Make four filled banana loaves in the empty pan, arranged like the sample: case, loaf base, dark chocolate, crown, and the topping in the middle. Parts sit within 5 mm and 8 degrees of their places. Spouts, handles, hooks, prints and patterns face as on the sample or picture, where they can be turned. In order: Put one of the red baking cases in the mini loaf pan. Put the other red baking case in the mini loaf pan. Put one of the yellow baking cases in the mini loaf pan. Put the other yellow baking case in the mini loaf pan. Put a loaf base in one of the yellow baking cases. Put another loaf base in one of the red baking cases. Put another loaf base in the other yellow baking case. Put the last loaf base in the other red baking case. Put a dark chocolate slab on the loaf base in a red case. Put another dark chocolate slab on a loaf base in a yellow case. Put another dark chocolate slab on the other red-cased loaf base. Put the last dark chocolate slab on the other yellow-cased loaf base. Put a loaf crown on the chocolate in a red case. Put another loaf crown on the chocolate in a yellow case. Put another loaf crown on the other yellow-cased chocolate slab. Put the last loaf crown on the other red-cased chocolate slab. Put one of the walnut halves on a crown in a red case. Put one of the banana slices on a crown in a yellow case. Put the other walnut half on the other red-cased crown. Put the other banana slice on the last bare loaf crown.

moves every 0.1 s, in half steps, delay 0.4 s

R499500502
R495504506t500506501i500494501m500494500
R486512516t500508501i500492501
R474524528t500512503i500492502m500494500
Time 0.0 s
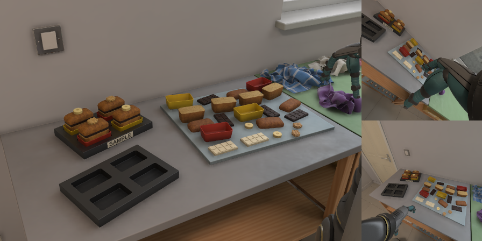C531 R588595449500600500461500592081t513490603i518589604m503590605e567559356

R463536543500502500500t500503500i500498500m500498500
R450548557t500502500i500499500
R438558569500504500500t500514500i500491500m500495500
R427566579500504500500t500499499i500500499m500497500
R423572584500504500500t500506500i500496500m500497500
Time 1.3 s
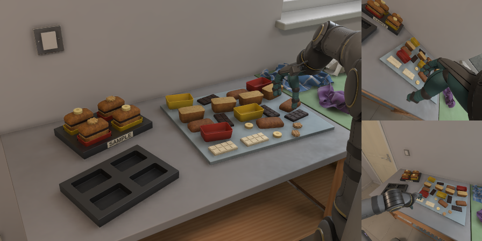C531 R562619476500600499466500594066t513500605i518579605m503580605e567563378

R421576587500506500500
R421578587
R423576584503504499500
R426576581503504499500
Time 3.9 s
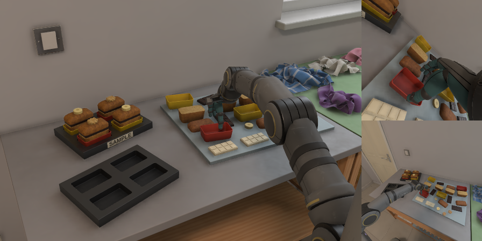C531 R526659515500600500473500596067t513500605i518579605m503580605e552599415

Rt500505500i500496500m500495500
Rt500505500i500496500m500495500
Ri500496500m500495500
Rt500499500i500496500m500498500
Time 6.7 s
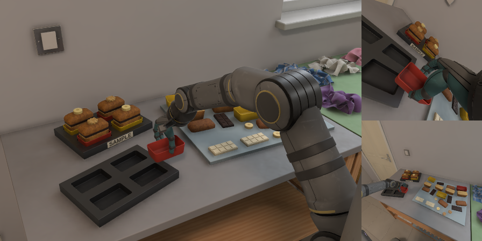C531 R483654470500600500444500583052t513507605i518572605m504572605e540575390

R414510408500486500500
R426514421499488502500
R444520440
R465524462
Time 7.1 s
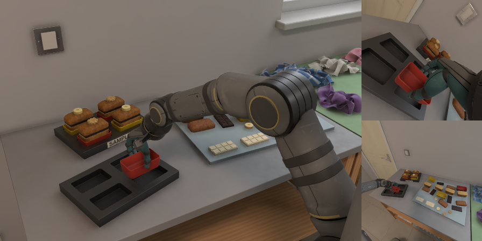C531 R466654453500600500434500575052t513507605i518572605m504572605e535574383

R480522480
R493514492
R499506497500500500500
hold
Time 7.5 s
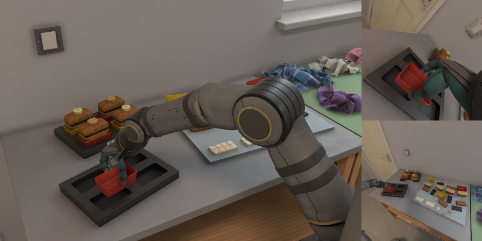C531 R455657440500600500429500571052t513507605i518572605m504572605e530575379

hold
hold
R501504503498500499500
R500510504
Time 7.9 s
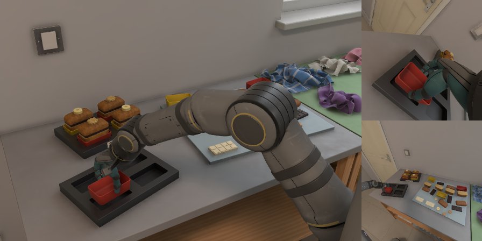C531 R453659439500600500429500571052t513507605i518572605m504572605e528576379

R500518504
R501526503
R502530501
R502530501t501504500i500498500m500498500
R502522501t500501500i500499500m500499500
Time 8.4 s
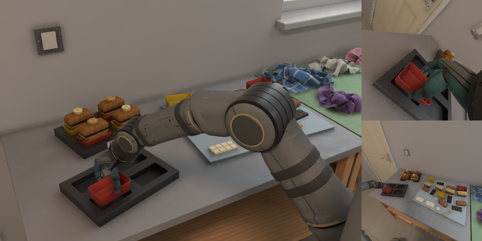C531 R453661439500600499429501571052t513507605i518572605m504572605e528577380

R502514501t500499500i500501500m500501500
R502504501500498500500t500499500i500501500m500502500
Rt500498500i500502500m500503500
Rt500498500i500503500m500503500
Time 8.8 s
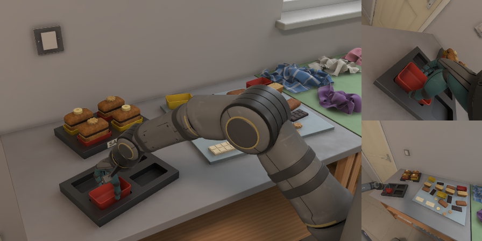C531 R453665439500600499429501571053t513507605i518572605m504572605e526578380

Rt500495500i500505500m500505500
Rt500496500
hold
R502492501
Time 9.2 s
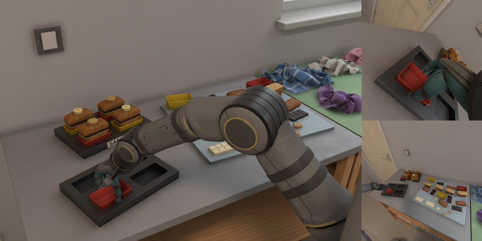C531 R453666439500600499429501570056t513505605i518574605m504574605e526579381

R502480501
R502462501
R502446501
R502442501
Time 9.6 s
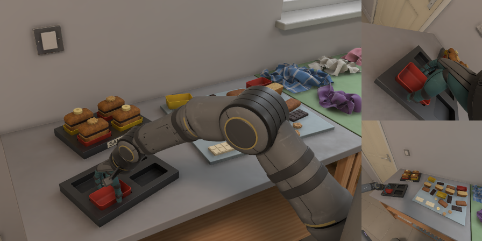C531 R453666439500600499429501570065t513501605i518578605m503578605e526579381

R501444503
R501460503
R502476501
hold
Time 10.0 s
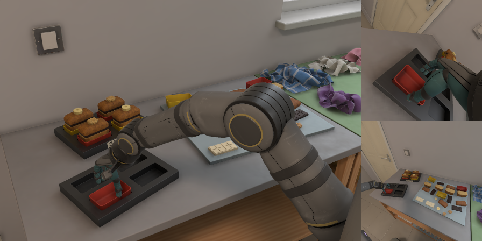C531 R453659439500600499429501570065t513501605i518578605m503578605e528576380

hold
hold
hold
B502496500
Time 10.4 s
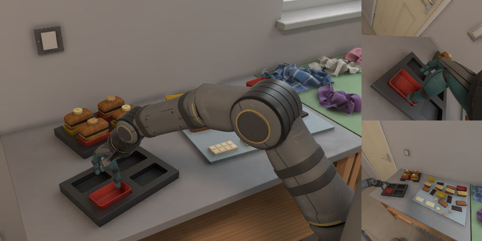C531 R453654439500600499429501570065t513501605i518578605m503578605e530575379

B505490501
R503498503 B508482502
B512475502
B516468503
B519462504
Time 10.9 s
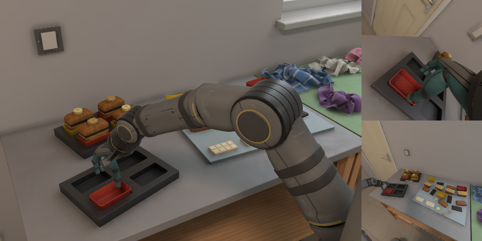C531 R454654440501600499429501570065t513501605i518578605m503578605e531575380

B521456504
B524450504
B526445505
B528442506
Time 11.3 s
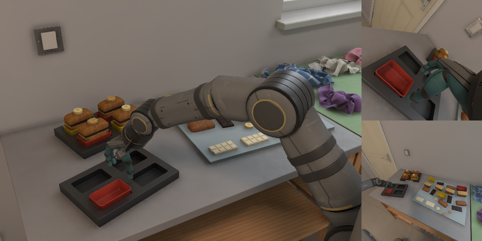C531 R462654450500600499428501569065t513501605i518578605m503578605e540575391

B530439506
B532436506
B532434506
B532433506
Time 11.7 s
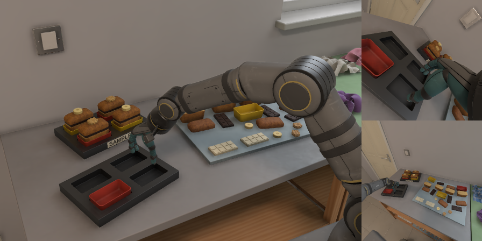C531 R477654467500600499427501568065t513501605i518578605m503578605e556575409

B532433506
B533434506
B532435506
B530438506
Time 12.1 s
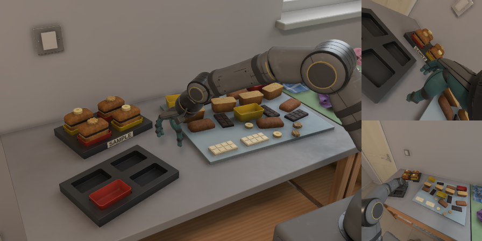C531 R492654485500600499426501567065t513501605i518578605m503578605e569575426

B528441506
B526446505
B524451505
B522456504
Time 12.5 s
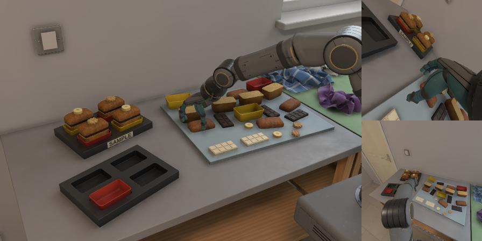C531 R512654510500600499425501566065t513501605i518578605m503578605e592575454

B519461504
B515468503
B512475502
B509483501
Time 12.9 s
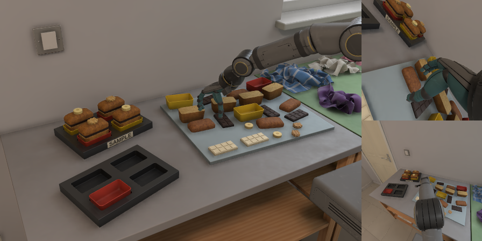C531 R523654525500600499424501565065t513501605i518578605m503578605e603575468

B505490501
hold
hold
hold
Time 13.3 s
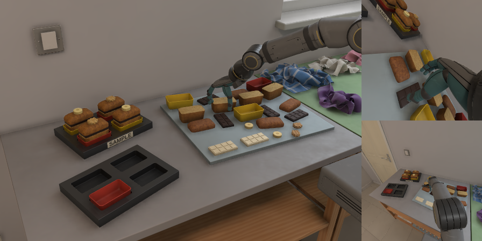C531 R531654535500600499423501564065t513501605i518578605m503578605e612575480

hold
hold
R510498515t500499500
R520496530500502500500
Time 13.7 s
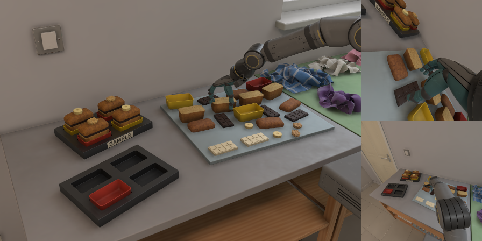C531 R532654536500600499423501564065t513501605i518578605m503578605e614575483

R535494552500504500500
R547494572500506500500
R561496593500510500500
R571498608500512500500
R580498620500516500500
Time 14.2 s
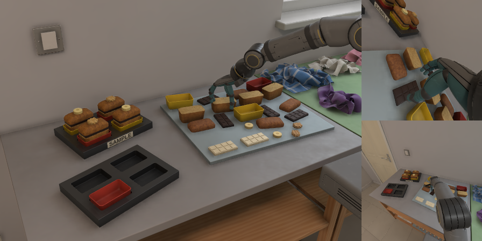C531 R533654538501600499423501564066t513500605i518578605m503578605e615575484

R583500623500516500500
R583500626502518501500
R583500626502518501500
R585500627502518501500
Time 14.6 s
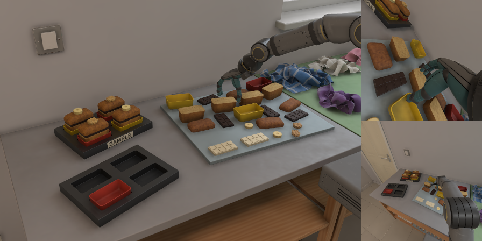C531 R543653553501600499427501568066t513500605i518578605m503578605e619576491

R585500627500516500500
R582502625500516500500
R578506619502514501500
R570510605502510501500
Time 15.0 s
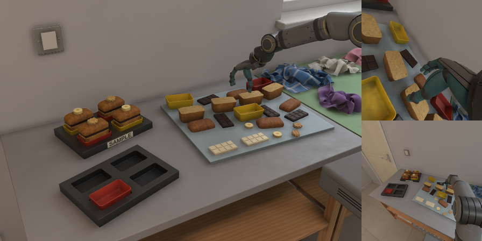C531 R556653574500600500434500575066t513500605i518578605m503578605e623579500

R561514589502508501500
R543518563
R528522541
R513516521
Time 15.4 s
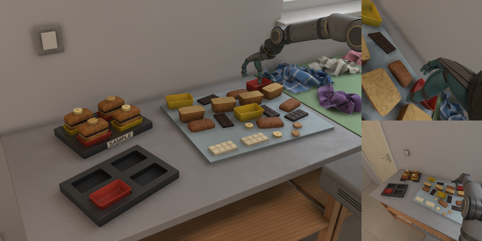C531 R569654594500600500441500581066t513500605i518578605m503578605e626587510

hold
hold
R500500500
hold
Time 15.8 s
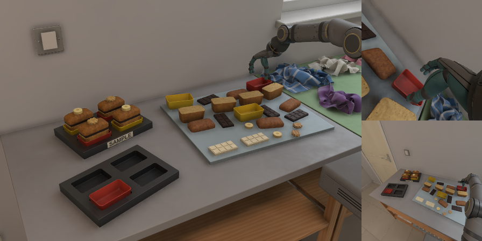C531 R576656603500600500443500582066t513500605i518578605m503578605e627593515

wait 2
R501514498
R501528498
R501540498
R501540498t500502500i500497500m500497500
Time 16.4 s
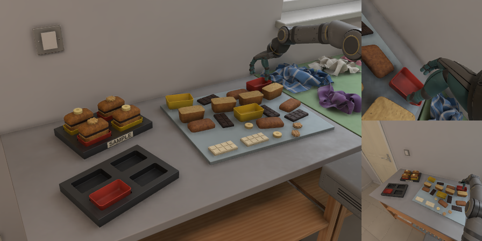C531 R576658605500600500443500582066t513500605i518578605m503578605e628594516

R501528498t500505500i500495500m500495500
R501516498i500495500m500495500
Rt500504500i500495500m500495500
Rt500504500i500495500m500495500
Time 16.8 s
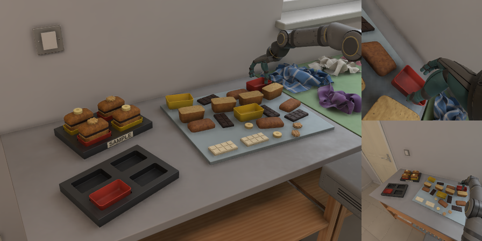C531 R576663604500600500443500582065t513500605i518578605m503578605e627596517

Rt500504500i500495500m500495500
Rt500499500i500499500m500495500
Rt500503500i500498500m500499500
Rt500506500i500497500
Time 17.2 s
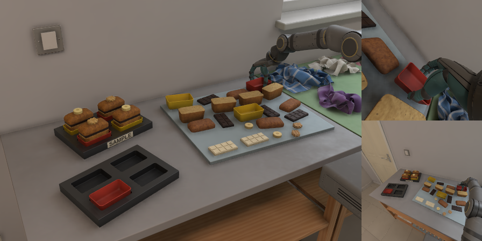C531 R576665604500600500443500582056t513504605i518572605m504573605e627596517

Rt500508500m500501500
Ri500496500m500499500
R502494501m500498500
R502484501
R500468500
R500452500
